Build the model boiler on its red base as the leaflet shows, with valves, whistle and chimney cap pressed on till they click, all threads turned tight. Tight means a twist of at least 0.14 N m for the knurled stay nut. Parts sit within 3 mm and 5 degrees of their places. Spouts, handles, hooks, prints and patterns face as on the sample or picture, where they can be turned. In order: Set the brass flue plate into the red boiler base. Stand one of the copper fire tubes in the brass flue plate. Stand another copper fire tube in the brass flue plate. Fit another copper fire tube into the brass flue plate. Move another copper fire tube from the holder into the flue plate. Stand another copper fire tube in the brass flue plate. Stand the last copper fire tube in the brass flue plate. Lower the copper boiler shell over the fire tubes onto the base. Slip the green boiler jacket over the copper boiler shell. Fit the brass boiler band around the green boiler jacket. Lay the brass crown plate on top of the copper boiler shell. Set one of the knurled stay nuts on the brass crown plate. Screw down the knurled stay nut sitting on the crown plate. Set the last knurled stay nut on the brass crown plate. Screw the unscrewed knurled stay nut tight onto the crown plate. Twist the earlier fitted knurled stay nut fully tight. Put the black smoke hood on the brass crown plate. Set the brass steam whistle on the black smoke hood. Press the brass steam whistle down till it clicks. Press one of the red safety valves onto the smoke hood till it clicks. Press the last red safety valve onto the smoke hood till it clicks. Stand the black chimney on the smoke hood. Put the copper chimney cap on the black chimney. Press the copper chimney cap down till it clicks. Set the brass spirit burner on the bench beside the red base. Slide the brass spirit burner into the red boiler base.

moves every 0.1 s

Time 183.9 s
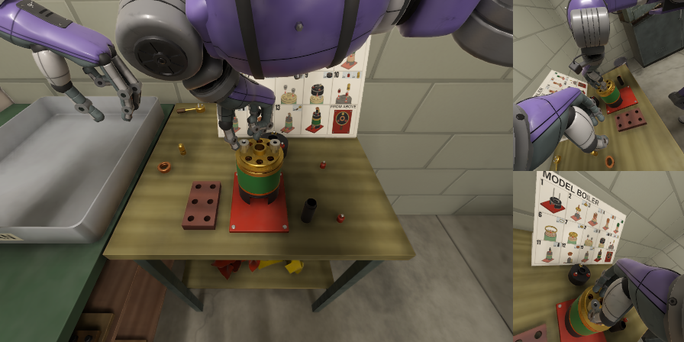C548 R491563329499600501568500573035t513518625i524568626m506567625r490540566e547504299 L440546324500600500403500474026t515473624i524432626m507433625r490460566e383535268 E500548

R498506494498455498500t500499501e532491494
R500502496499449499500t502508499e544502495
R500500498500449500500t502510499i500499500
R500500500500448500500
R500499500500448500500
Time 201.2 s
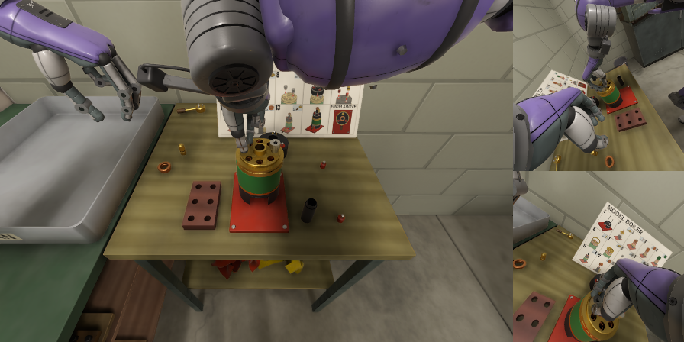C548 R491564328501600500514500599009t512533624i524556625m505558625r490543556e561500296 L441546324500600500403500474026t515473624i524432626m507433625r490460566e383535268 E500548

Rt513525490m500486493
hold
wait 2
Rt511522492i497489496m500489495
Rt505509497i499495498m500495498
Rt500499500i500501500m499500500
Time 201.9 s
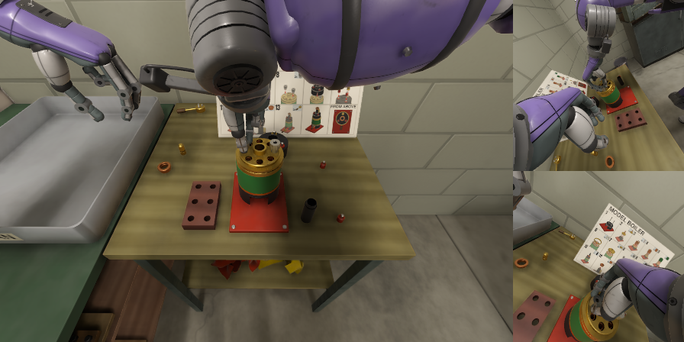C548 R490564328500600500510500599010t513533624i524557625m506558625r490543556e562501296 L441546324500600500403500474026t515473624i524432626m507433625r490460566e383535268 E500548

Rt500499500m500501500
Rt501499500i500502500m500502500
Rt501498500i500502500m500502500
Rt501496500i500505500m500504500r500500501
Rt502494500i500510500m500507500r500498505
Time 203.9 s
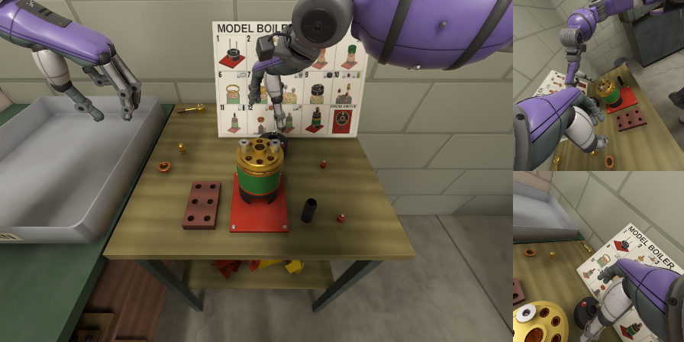C548 R503564353500600500452501587096t515489623i524604625m506604625r490540566e579511293 L441546324500600500403500474026t515473624i524432626m507433625r490460566e383535268 E500548

R512518525500481500500
R511521523501480500500
R508526518501480500500
R507530514500480500500
R505531509500481500500e494522505
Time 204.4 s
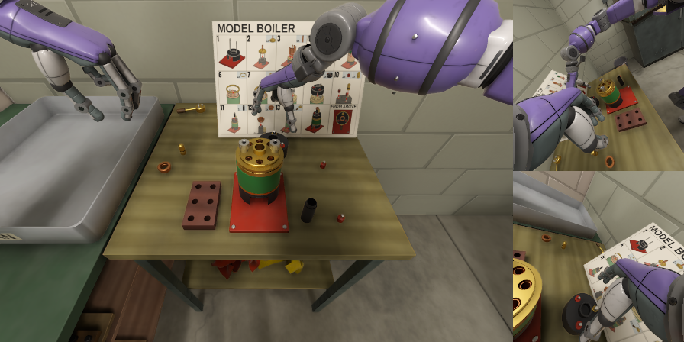C548 R508576363500600499425501566096t515489623i524604625m506605625r490540566e579523295 L441546324500600500403500474026t515473624i524432626m507433625r490460566e383535268 E500548

R503529505501482500500
R501525502501486500500
R500520500500491500500
R500510500
R500504500
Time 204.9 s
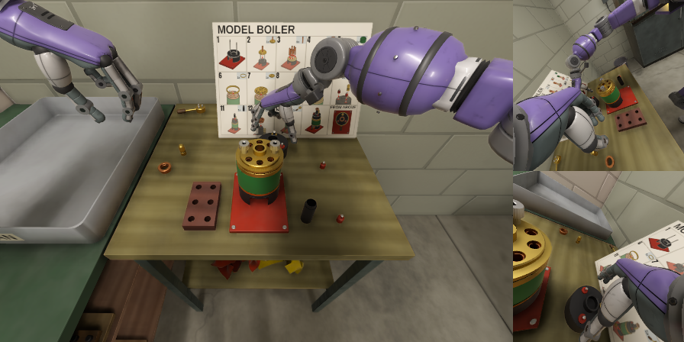C548 R508586364500600500414500552096t515489623i524604625m506605625r490540566e577532297 L441546324500600500403500474026t515473624i524432626m507433625r490460566e383536268 E500548

hold
hold
R500507500
R500514500
R500520500
R500520500
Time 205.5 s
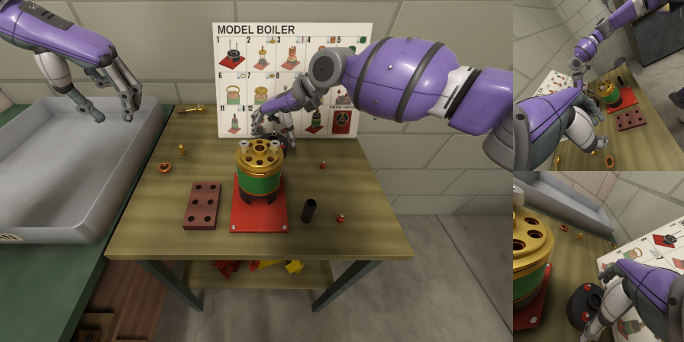C548 R508591364500600500415500552096t515489623i524604625m506605625r490540566e577535297 L441546324500600500403500474026t515473624i524432626m507433625r490460566e383536268 E500548

R500518500
R500513500
R500507500
Rt500505501i500496500m500496500
Rt500508501i500493500m500494500
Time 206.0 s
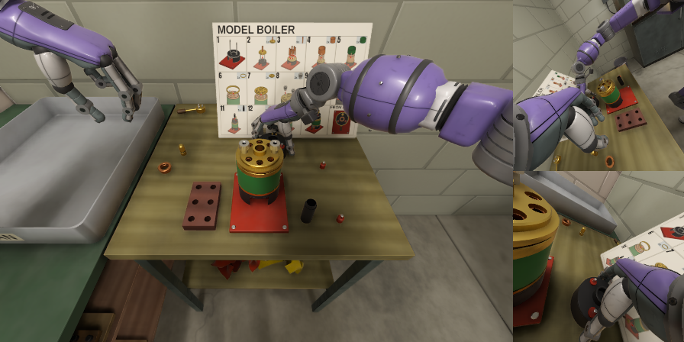C548 R508597364500600500415500552096t515491624i524602625m506604625r490540566e576538297 L441546324500600500403500474026t515473624i524432626m507433625r490460566e383536268 E500548

Ri500494500m500494500
Rt500505500i500494500m500494500
Rt500504500i500494500m500494500
Rt500502500i500499500m500494500
Ri500498500m500499500
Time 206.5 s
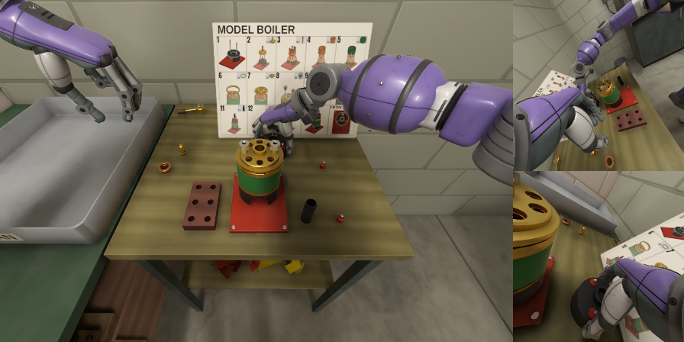C548 R508597364500600500415500552082t515497624i524594625m506595625r490540566e576538297 L441546324500600500403500474026t515473624i524432626m507433625r490460566e383536268 E500548

Rt500510501i500494501m500497500r500500499
Rt501519501i499489501m500492500r500500497
Rt501525501i499487501m500489500
Rr500500497
Rt501524500i499487501m500489500r500500497
Ri499486501
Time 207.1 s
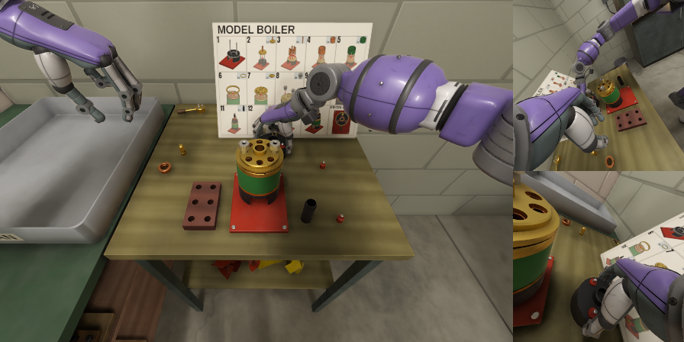C548 R508597364500600500415500552079t515500625i524594625m506594625r490540561e576538297 L441546324500600500403500474026t515473624i524432626m507433625r490460566e383536268 E500548

R500499500r500500497
R500492500
R500483500r500501497e502487501
R499468500500499500500
R499458499500497500500
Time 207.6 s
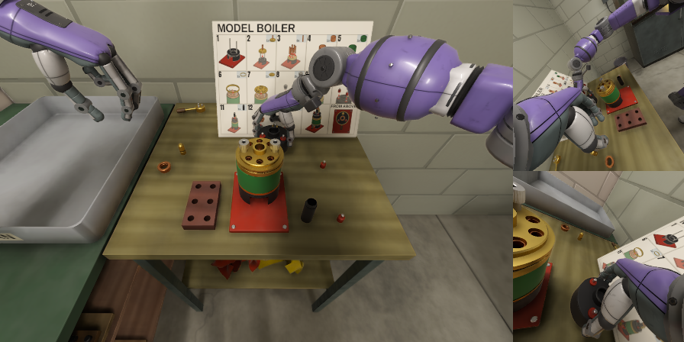C548 R508588363500600500414500551079t515500625i524594625m506594625r490541557e577533297 L441546324500600500403500474026t515473624i524432626m507433625r490460566e383535268 E500548

R499450496500496500500r500501499
R498449491500495500500
R496450484500495500500e506476496
R494453477500496500500r500501499e508473494
R492458468500496500500
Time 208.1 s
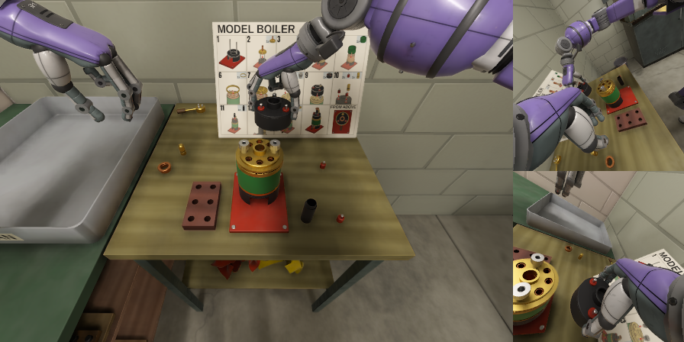C548 R506563356500600501410500544079t515500625i524594625m506594625r490543556e580522295 L441546324500600500403500474026t515473624i524432626m507433625r490460566e383536268 E500548

R490467462499496500500
R489476457499495500500
R488481456500495500500
R489486458500496500500e510487491
R490490464499497500500
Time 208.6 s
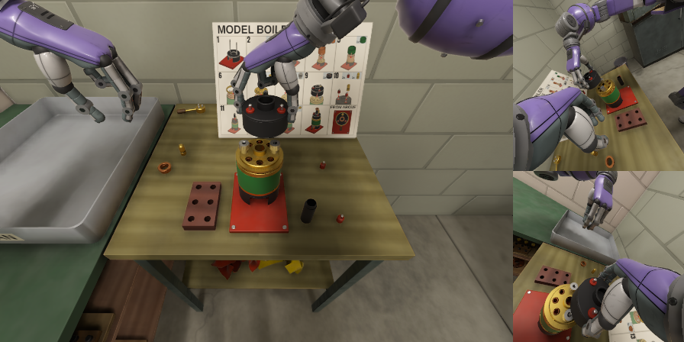C548 R500553335500600501407500537079t515500625i524594625m506594625r490543556e586514290 L440546324500600500403500474026t515473624i524432626m507433625r490460566e383535268 E500548

R493498472499497500500
R494505479
R497510488
R499510496
R500507500499499500500
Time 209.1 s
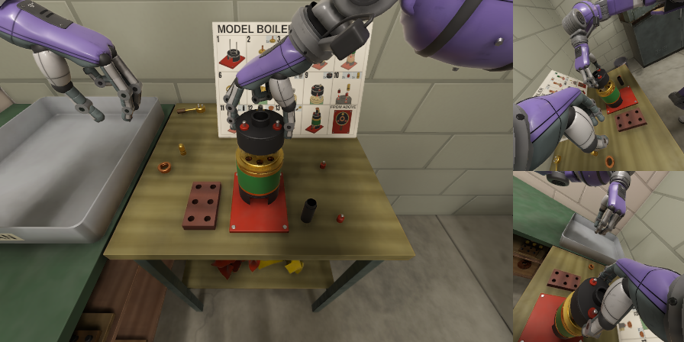C548 R498556327500600500406500535079t515500625i524594625m506594625r490543556e588514289 L441546324500600500403500474026t515473624i524432626m507433625r490460566e383535268 E500548

hold
hold
hold
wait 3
R499499500501501501500
hold
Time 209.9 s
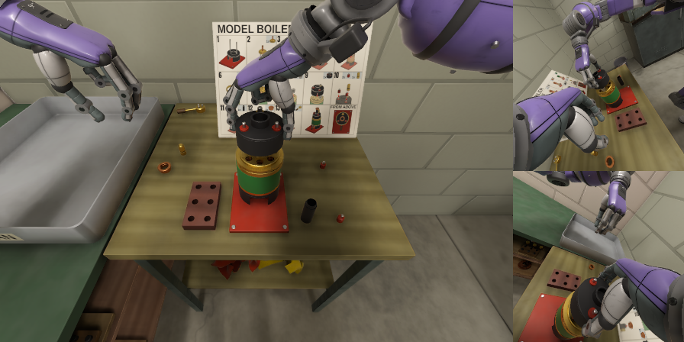C548 R498556327499600500406499535079t515500625i524594625m506594625r490543556e588515289 L441546324500600500403500474026t515473624i524432626m507433625r490460566e383535268 E500548

R500501500
R500504500500501500500
R500506500
R500506500
R500505500
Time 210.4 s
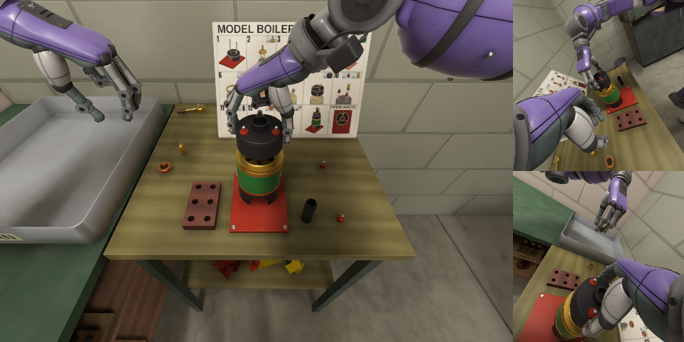C548 R498558328499600500407499536079t515500625i524594625m506594625r490543556e588516289 L441546324500600500403500474026t515473624i524432626m507433625r490460566e383535268 E500548

R500505500
R500506500
R500506500
R499506500
R500505500
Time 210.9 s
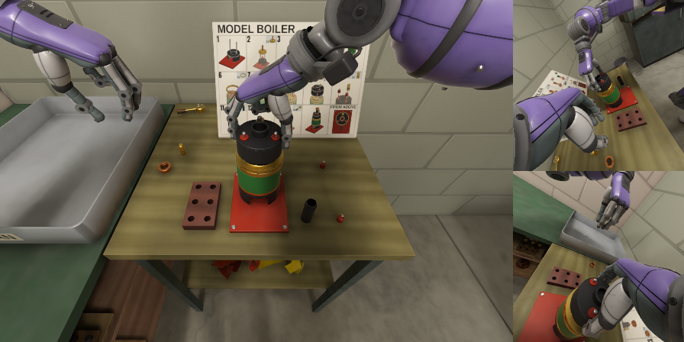C548 R498561328499600500407499536079t515500625i524594625m506594625r490543556e589517289 L441546324500600500403500474026t515473624i524432626m507433625r490460566e383535268 E500548

R500505500
R500505500e501498499
R500506500i498486500
R500506500
R500505500
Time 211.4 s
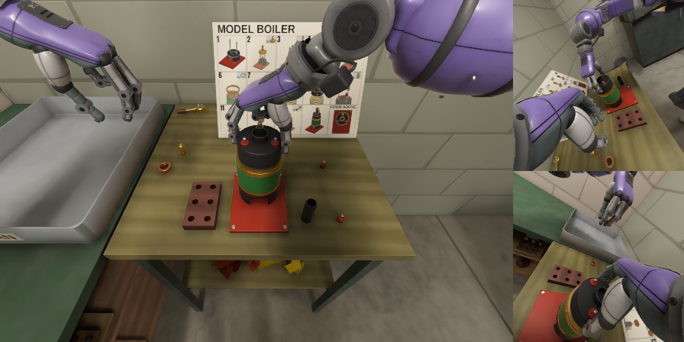C548 R498564328499600500407499536079t515499624i524593625m506594625r490543556e589518289 L441546324500600500403500474026t515473624i524432626m507433625r490460566e383535268 E500548

hold
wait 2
Lt500504501i499495501m499504498
Lt499516502i497482502m498516486
Lt500529501i495470500m499523469
Lt500532498i493470497m501517458
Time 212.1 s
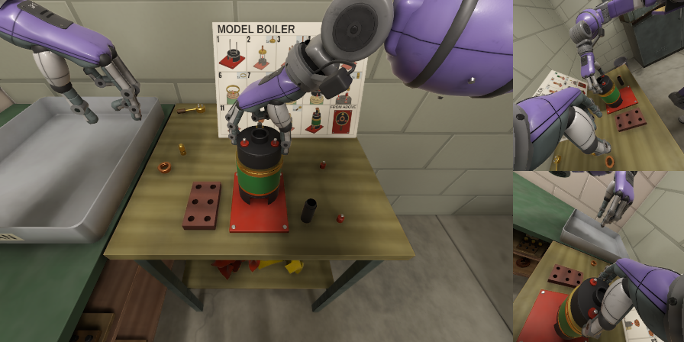C548 R498565328499600501407499536079t515499624i524593625m506594625r490543556e589518289 L441546324500600500403500474043t514490626i521413628m505450608r490460566e383535268 E500548

Lt501523497i494481496m501506468
hold
Lm500500494
hold
Rt501518501i499490501m501492500 L500501501t500498501i500503501
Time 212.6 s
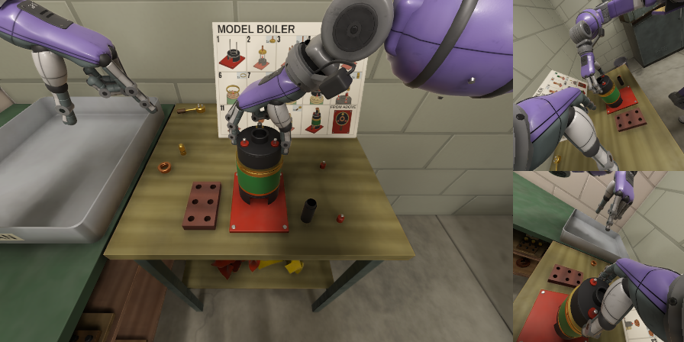C548 R498565328499600501407499536079t515499624i524593625m506594625r490543556e589518289 L441546324500600500403500474072t515512623i515394624m506457575r490460566e383535268 E500548

Rt500506501i499497501m500497500 L500504503t500492502i500508502
R500501500500501500500t500499500i500501500m500501500 L501507506t500489501i500512501
Rt500499500i500501500m500501500 L501512510t500487501i500510500
Rt500499500i500502500m500502500 L502516515i500507499
R500500500t500498500i500502500m500502500 L502522520i500508499
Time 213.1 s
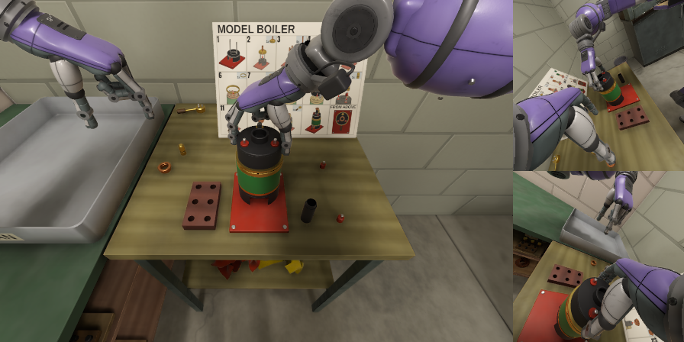C548 R498565328499600501407499537084t515497624i524596625m506596625r490543556e589518289 L441551328500600500403500474048t516497626i515410626m506457574r490460566e384537269 E500548

Rt500495500i500506500m500505500r500499502 L503525522t500497498i500511500
Rm500505500r500499505 L502527523t500493499i500512500
Rm500504500r500497506 L503527524t500490500i500512500
Rr500498506 L503528525t500489500i500512500
R500499500r500499505 L503528525t500489500i500505500
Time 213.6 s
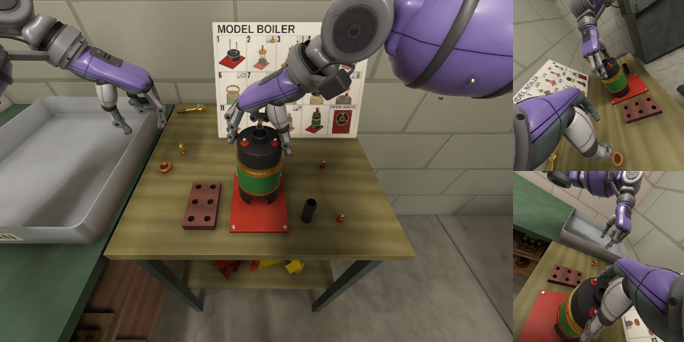C548 R498565328499600501407499537095t514492624i524602625m506602625r490540562e589518289 L442564339500600500403500474029t516486625i515428626m506457574r490460566e389543275 E500548

R500491500 L503528525t500491500i500505500
R501482500r500500502 L503527524i500501500
R503476500 L503527523t500498500i500507499
R508476499 L503526523t499499500i499501500
R521482498500499500500 L502524521t500498500i500501500
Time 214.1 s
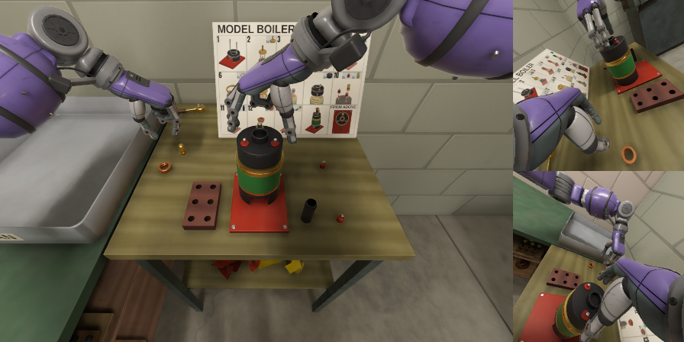C548 R500556327499600501407499537095t514492624i524602625m506602625r490540566e589515288 L444578352500600500403500474017t515478625i515434625m506457574r490460566e397548282 E500548

R535488497500498500500 L502521519t500492499i500505499m500500499r500500499
R548491496500497500500e530504475 L502519517t500497500i500499500m500499500r499500500
R554491496499496500500e531503471 L502516515t500499500r500500501
R558490496499496500500 L501514512m500500501r500500501
R557490496500497500500 L501511509
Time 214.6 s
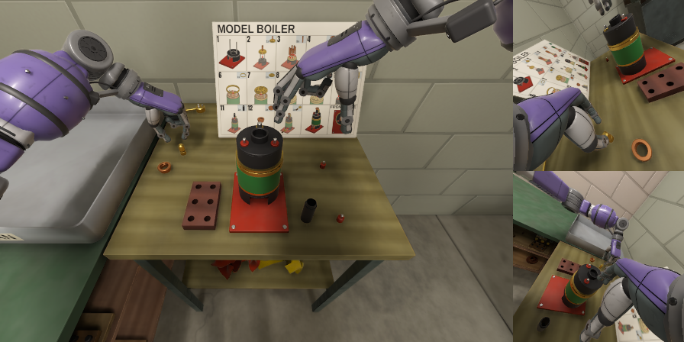C548 R523551326499600500405499532095t514492624i524602625m506602625r490540566e604517275 L445587360500600500403500474014t515474624i515433625m506456574r490460566e404550287 E500548

R554491496500497499500 L501509506
R550492496500497499500 L501507503
R541494496499497499500 L500504501
R533495497
R524496498499498500500
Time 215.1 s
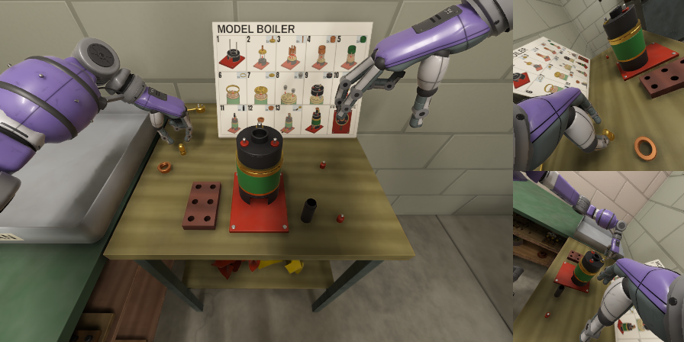C548 R546547323499600500404499528095t514492624i524602625m506602625r490540566e612520264 L445590362500600500403500474014t515474624i515433625m506457575r490460566e406551288 E500548

R517497499e504498492
R508499500
R503499500500500499500
hold
R499500500
